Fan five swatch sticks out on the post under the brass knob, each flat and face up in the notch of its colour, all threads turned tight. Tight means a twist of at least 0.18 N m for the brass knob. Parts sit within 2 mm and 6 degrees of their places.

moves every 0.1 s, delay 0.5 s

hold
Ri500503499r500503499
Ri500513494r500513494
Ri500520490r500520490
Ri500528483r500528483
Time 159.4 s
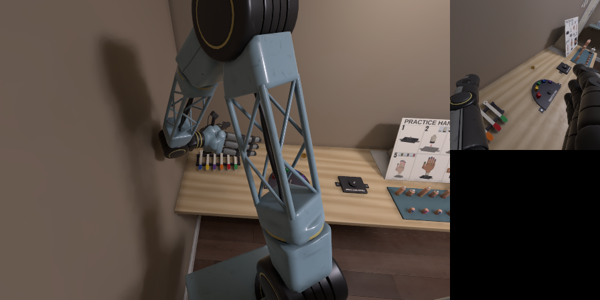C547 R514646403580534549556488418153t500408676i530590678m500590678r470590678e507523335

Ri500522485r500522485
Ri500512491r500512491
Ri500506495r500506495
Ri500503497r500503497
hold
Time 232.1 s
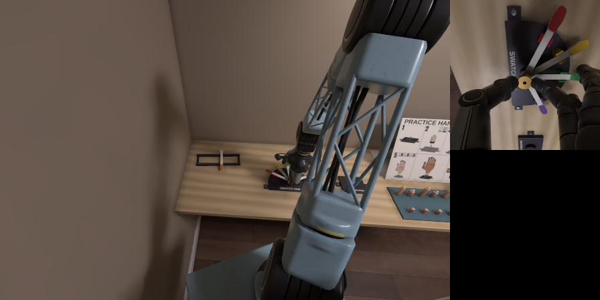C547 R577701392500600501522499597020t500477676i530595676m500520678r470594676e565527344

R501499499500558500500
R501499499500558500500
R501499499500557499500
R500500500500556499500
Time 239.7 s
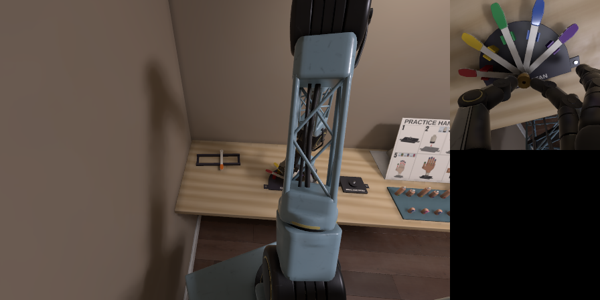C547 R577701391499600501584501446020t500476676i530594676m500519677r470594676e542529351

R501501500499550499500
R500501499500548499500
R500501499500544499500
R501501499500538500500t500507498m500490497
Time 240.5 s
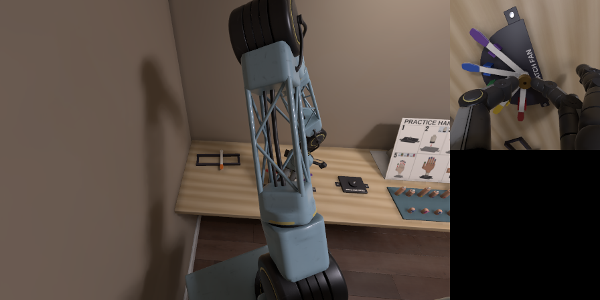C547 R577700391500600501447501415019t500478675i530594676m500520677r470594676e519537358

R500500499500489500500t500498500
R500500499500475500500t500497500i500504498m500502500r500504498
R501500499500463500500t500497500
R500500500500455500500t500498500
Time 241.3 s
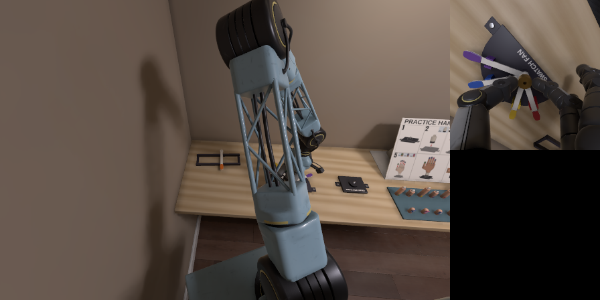C547 R577700391500600500430500429024t500476675i530595676m500522677r470595676e515539359

R500500500500448500500i500509494r500508495e530490491
R500500500500447500500r500504497
R500499500500445501500
R500500501500444501500i500503498r500501499
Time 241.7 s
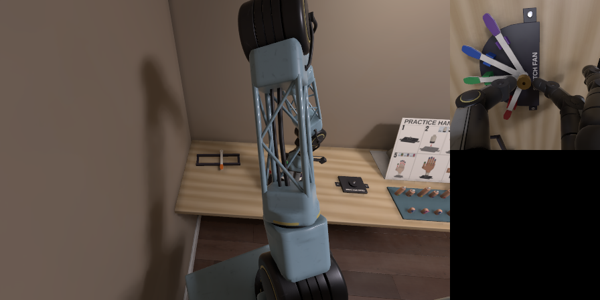C547 R577700391501600500492500400028t500474675i530606671m500524678r470606670e525534356

R500500500500443500500
R500500500500442500500
R500500500500442501500r500501499
R500500501500442501500i500501499r500502498
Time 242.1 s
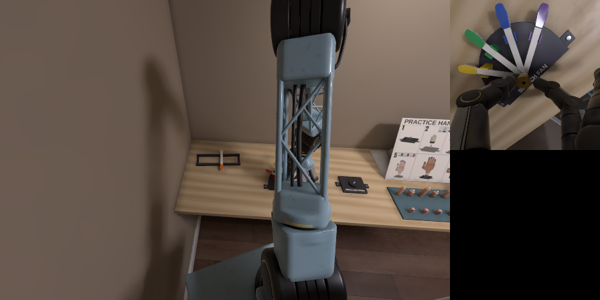C547 R577701391500600500565500424029t500473676i530617663m500525678r470619662e538530352

R500499500500442501500t500499500i500502498r500503498
R499499500500442500500
R500500500500442500500i500502498r500502498
R499501500500443501500i500502498r500501499
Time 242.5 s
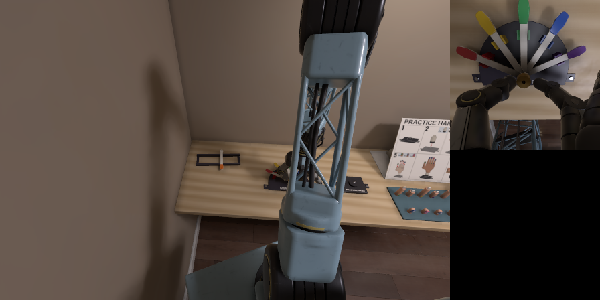C547 R577701391500600500600500500029t500473676i530621661m500525678r470620661e549528349

R500500500500443501500i500502498
R500500500500442500500r500502499
R499500500500442500500
R499500500500442501500
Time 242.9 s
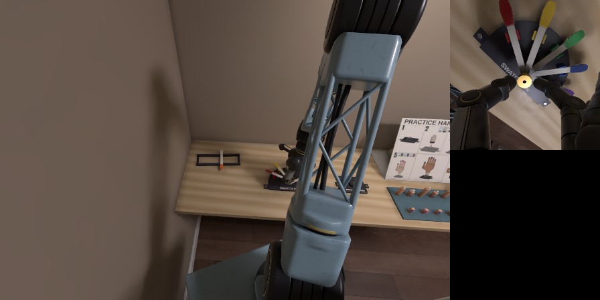C547 R577700392500600500564500576030t500472676i530622659m500525678r470623659e559527345

R500500500500442501500
R500500500500443500500r500501499
R499500499500444500500t500501500e528506490
R499500499500450501500t500504500m500497500
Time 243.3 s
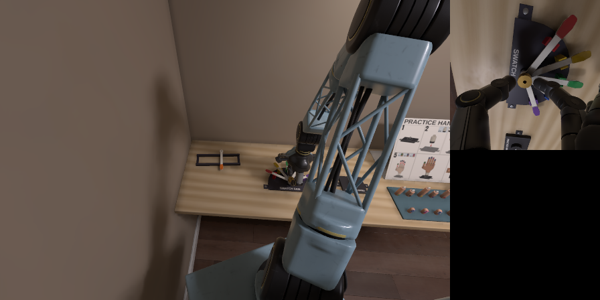C547 R577700392500600500483500599030t500472676i530624657m500525678r470624657e569527342

R501500499500459501500t500505500m500496500
R500500501501474500500t500505500
R499501500500489500500t500505500m500496500
Rt500500499m500496501
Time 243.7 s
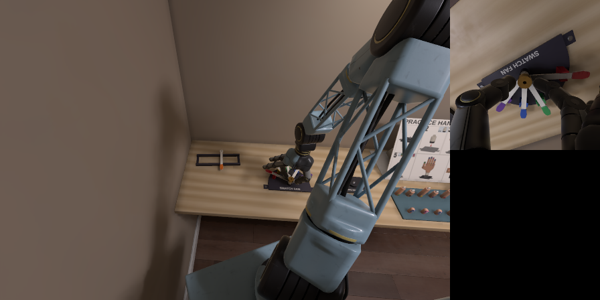C547 R577700392500600500409500541030t500472676i530624657m500525678r470623658e583529338

R500500500t500502499m500499500
Rt500505498i500498502m500495498r500500499
R500500500500510500500t500510497i500494505m500489495r500497503
R500500500500523500500t500514496i500493506m500482493r500493505
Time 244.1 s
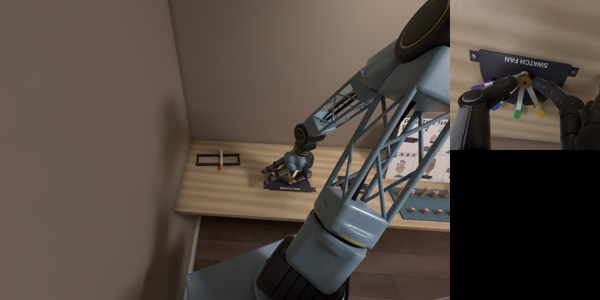C547 R577700391500600500400500490023t500475676i530624657m500522678r470623658e589531336

R499500500500538500500t500513496i500492506m500482493r500492506
R500500500500549500500i500492506r500492506
R500500500500555500500i500492506r500492505
R500500500500557500500i500492505m500482493r500492505
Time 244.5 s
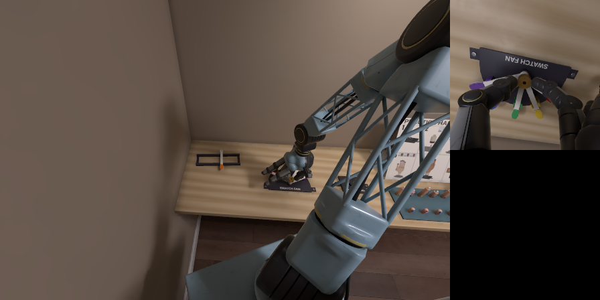C547 R577700391500600500401500490023t500475676i530624657m500521678r470623659e590531336

R500500500500558499500i500492505r500492505
R500500500499558499500i500492505r500492505
R500500500500558500500i500492505r500492504
R501500500500558500500i500492505
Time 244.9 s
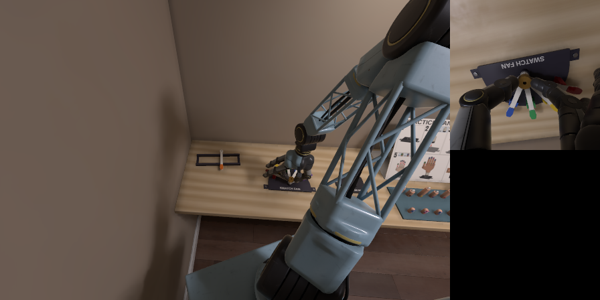C547 R577701391500600500408500540020t500477676i530615664m500520678r470614666e582529338

R501500500500558500500
R501500500500558499500i500496502r500496502
R501500499500559499500
R501500499500558500500e478501507
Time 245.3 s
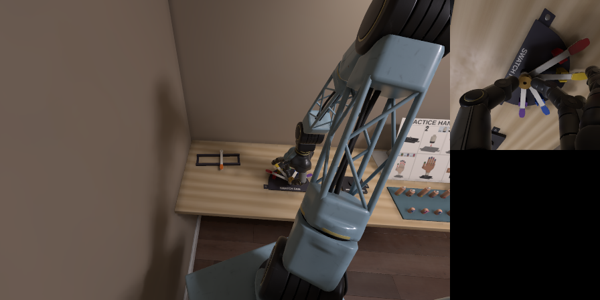C547 R577701391500600500471500596019t500478676i530606671m500520678r470604672e571527342

R501500499500558500500
R501500499500558499500i500499500
R500500499499558499500e475503508
R501500499500558499500
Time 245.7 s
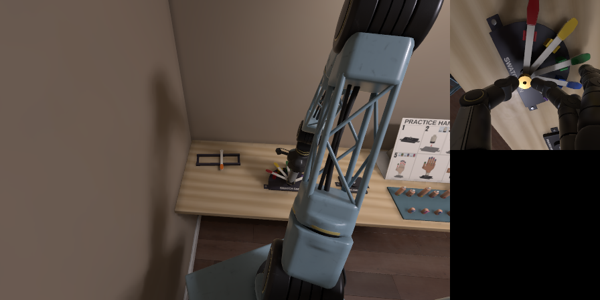C547 R577700392500600500563500577019t500478676i530598676m500520678r470597675e558527346

R501500499500558499500i500499500
R500500499500556499500
R500500499500555500500
R501500499500554500500
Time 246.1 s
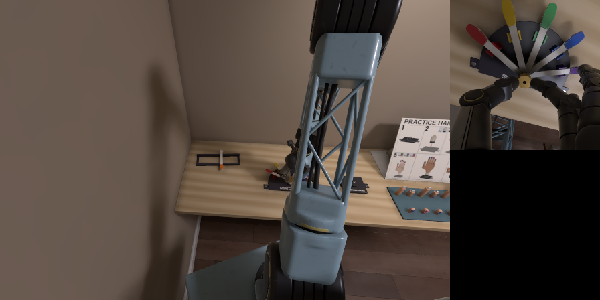C547 R577700392499600501599500512019t500477676i530597676m500520677r470595676e550527348

R500500499499553499500
R500500499499551499500
R500500499500550499500
R501500499500550499500
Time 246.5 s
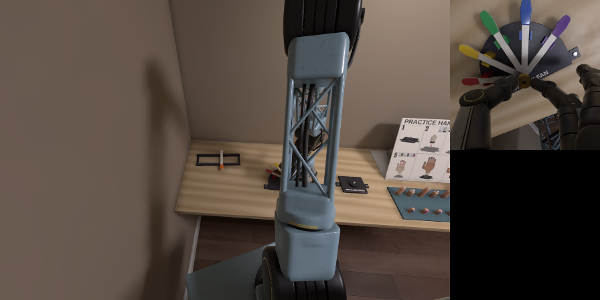C547 R577700391500600500574500432019t500477676i530595676m500519677r470595676e540529352

R501500499499549500500
R501500499499545500500
R501500499500540499500
R500500499500529499500t500506498m500491497
